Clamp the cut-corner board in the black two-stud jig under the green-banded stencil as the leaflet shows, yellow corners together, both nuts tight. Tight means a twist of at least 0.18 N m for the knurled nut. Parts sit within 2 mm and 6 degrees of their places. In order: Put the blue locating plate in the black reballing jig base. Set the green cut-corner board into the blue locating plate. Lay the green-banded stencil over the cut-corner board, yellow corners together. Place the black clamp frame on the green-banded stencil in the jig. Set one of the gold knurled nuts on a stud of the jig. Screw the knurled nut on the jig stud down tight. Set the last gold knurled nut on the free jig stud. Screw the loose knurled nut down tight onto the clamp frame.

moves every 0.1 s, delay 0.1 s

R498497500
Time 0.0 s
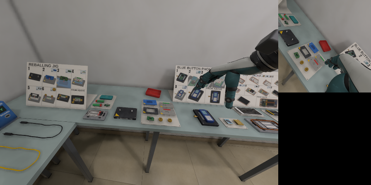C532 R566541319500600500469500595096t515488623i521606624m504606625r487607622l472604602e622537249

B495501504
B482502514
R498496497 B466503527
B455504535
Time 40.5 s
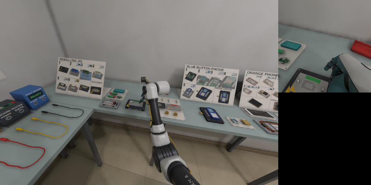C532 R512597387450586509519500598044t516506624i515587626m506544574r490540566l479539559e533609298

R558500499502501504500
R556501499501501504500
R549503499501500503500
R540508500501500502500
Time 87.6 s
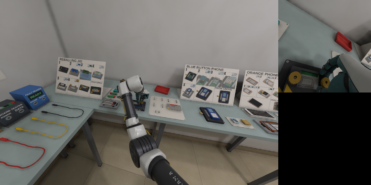C532 R506603386500600500550500587027t515525624i524567625m506568626r490541561l479539556e509597298

R505498480500494500500l500500502
R530498474500496500500r500500502
R539499484499497500500m498493498r500501501
R525500507499496499500m498487497r500501501
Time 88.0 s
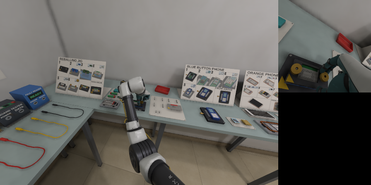C532 R510602380500600501544499590035t515525624i526577627m507574627r490539565l479539559e509600295

R495498526500494500500i498490498m499496499
R467498531i499498499m501500500
R461499513500497500500m500501500
R475499488501495500500t506508499m500501500
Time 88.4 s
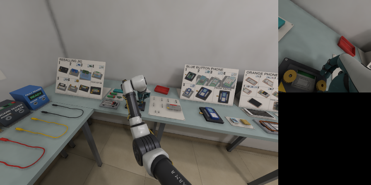C532 R506603389500600500538500593033t511519625i523567625m506567625r490540566l479539559e511597299

R506499470501494500500
R535498468t500501500i501501501
R542498485500497500500
R524499510498496499500i499497500m499489498
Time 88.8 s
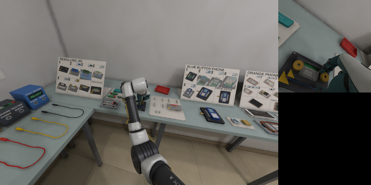C532 R511603380500600501532499595034t515526624i526577627m507574626r490540566l479539559e511602294

R492498526499494500500i498490498
R463498526i499497499m500499500
R459499508500497500500m500501500
R475499485501495500500t508508500i500501501m500501500
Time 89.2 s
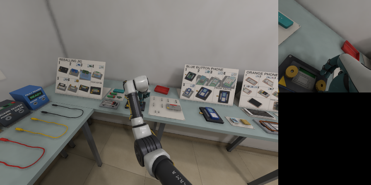C532 R506603388500600499526501597033t510519625i523567625m506567625r490540566l479539559e513598299

R509499472501494500500
R538499473t501501500i500501500
R543497491500497500500
R522499513499496499500i499497499m498489497
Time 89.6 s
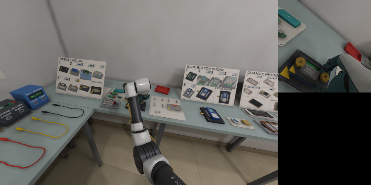C532 R511603381499600501519499598034t516526625i526576627m507574627r490540566l479539559e513603295

R489498525499494499500t499500500i498490499m500496499
R460498521i500498500m500499500
R457498503500497500500
R477498482501495501500t508508499m500501500
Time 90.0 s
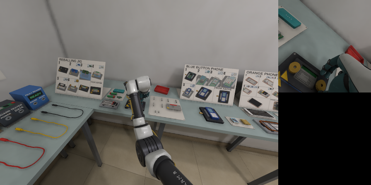C532 R506603388500600499513501599033t510519625i524567625m506567625r490540566l479539559e514599299

R512499473501494500500
R542499478t501501500
R544498497500497500500
R521499516499496500500m498489498
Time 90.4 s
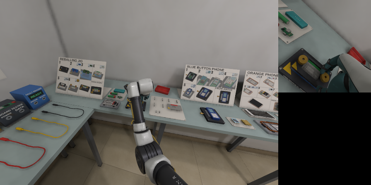C532 R511603381500600501507499600034t516526624i526576627m507574626r490540566l479539559e516604295

R487498523499494500500i498491498
R457498516i499498499m500499500
R457499497500497499500
R479499479501495500500
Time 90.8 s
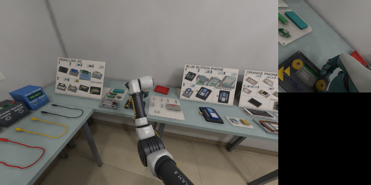C532 R505603388500600499501501600033t511519625i523567625m506567625r490540566l479539559e516600300

R516499475501494500500m500501500
R545498484
R544498502500497500500
R519499518499496499500m499490498
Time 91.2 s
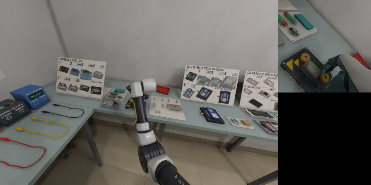C532 R512603381499600501494499600034t515526625i525576626m507574626r490540566l479539559e519605296

R483498521499494500500i499491500
R455497511i500498500m500499500
R458499492500497500500
R482499477501495500500
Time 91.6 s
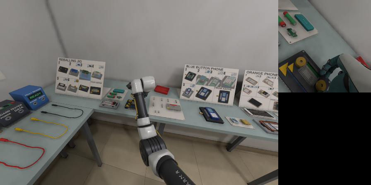C532 R505603387500600499488501599033t511519625i524567625m506567625r490540566l479539559e518600300

R518499479501494500500i500501500
R541498496
R542498510
R529499509m499493498
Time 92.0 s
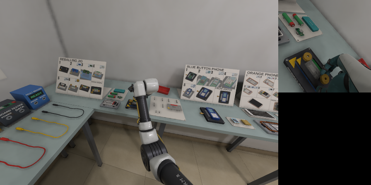C532 R511603383499600501482499598030t515526625i524571626m507571626r490540566l479539559e521605297

Ri499496500
Ri500499500m500499500
Rm500501500
hold
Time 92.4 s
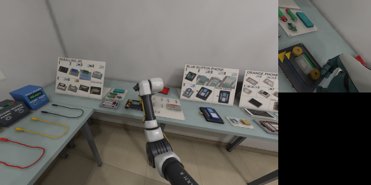C532 R515603385500600500482500598027t515526625i524568625m506567625r490540566l479539559e526604300

hold
hold
R500499500
hold
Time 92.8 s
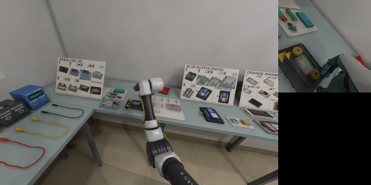C532 R516603385500600500482500598027t515526625i524568625m506568625r490540566l479539559e526604300

hold
hold
R490498506500493500500
R478498512500487499500
R463498504500488500500
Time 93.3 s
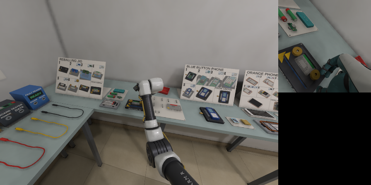C532 R514604387500600500477500597027t515526625i524568625m506568625r490540566l479539559e525602301

R457498489500493500500
R476498476501492501500
R508498475501488500500t505509499
R541499491500490500500t501502499
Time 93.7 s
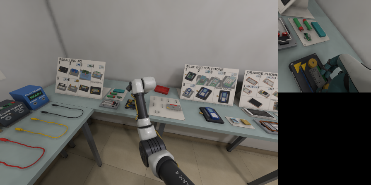C532 R502603384500600500466500594029t514524625i524568625m506568625r490540566l479539559e518602299

R548499511500494500500
R524499522499493499500m499493499
R489499519499489499500i498492499
R459497501500490500500
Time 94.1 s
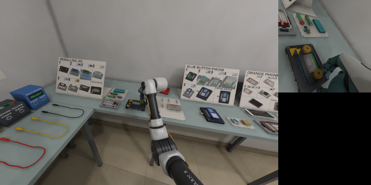C532 R515604385500600500455500590028t515526624i524570626m506569625r490540566l479539559e532603302

R456498481501494500500i500499500
R482499472501492501500t505504500i500501500
R515499478500488500500t505508500i500501500m500501500
R543499502500490500500t501502500
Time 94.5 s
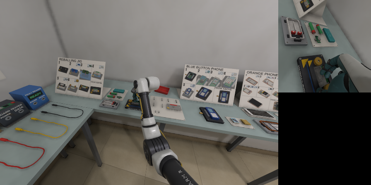C532 R502604382500600500444500583028t515524624i524567625m506567625r490540566l479540559e523602300

R544499522500494500500
R517499527499493500500m499494499
R484499515500488500500i498493499
R460497491500489500500
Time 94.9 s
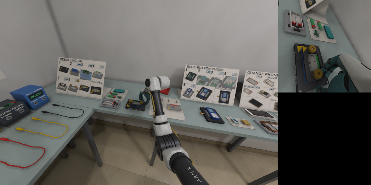C532 R515604387500600500435500576028t516526624i524570626m506569626r490540566l479539559e536599305

R463497471501494499500
R489498469500493500500
R520499483500488500500t504508500
R541499512500490500500t501502500
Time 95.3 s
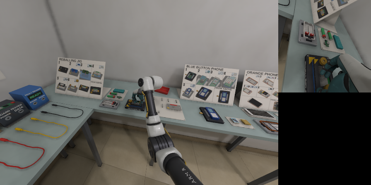C532 R503604381500600500425500567028t515524624i523568625m506568626r490540566l479540559e528601302

R538499532500494500500
R510499530500493500500t500499500
R481499511500489500500
R463498481500490500500
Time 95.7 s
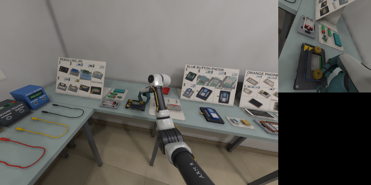C532 R512604389499600500416500555027t515526624i523568625m506568626r490540566l479539559e535592308

R471497463500494499500
R497498467500492500500t505505500
R522498488500488500500t505508499
R530499516500490500500t501502500
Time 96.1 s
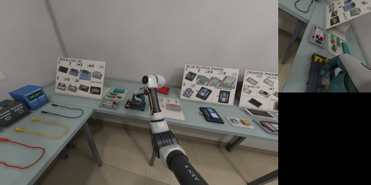C532 R504604379500600500411500546029t514524625i523567625m506568626r490540566l479540559e532598305

R519499536
R505499527
R494498500
R490498483
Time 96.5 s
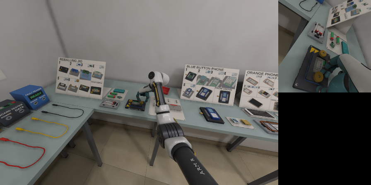C532 R511604388500600500407500538027t516526625i523568625m506568626r490540566l479539559e537588310

R493498486
hold
hold
hold
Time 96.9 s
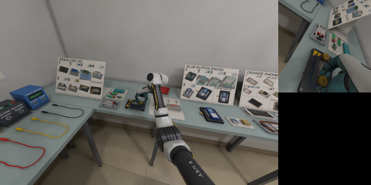C532 R509604384500600500408500538027t516526625i523567625m506568626r490540566l479540559e536593308

hold
hold
R499497498
R499497498
hold
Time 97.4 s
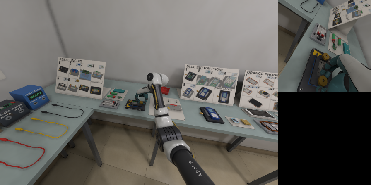C532 R509604384500600500408500538027t516526625i523567625m506568626r490540566l479540559e536593308

R499498498
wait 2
Rt499506500i500495500m500494500
hold
Rt500503500i500495500m500494500
Rt500500499i500495500m500499499
